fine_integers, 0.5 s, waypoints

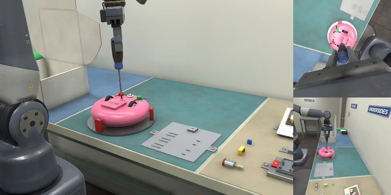R 427 -9 249, -2 -4 -100, -79 -61 4, 33. Base. Camera -317 -677 464, 74 57 -36, 59 -80 -5
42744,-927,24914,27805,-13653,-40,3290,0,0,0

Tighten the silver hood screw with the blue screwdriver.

42860,-491,24963,30759,3833,466,2370,1,-11,-4
